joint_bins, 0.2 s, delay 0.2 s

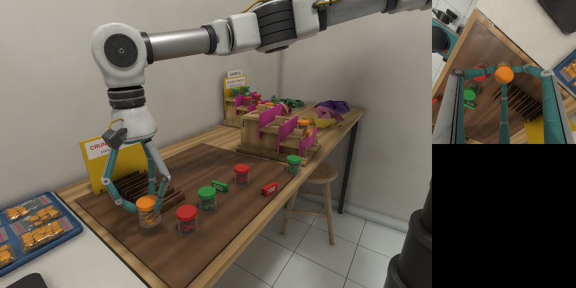R joints 78 -15 -91 54 -101 85 -120, 479 270 94, 0 0 -100, 99 16 0, 39, tips 0 -26 198, 23 13 198, -22 13 199. Torso joints 413. Base. Camera 103 471 370, 62 -70 -36, -76 -64 -6

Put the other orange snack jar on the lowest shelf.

132 153 129 161 131 132 136 35 128 128 128 128 128 128 128 128 128 128 128 128 128
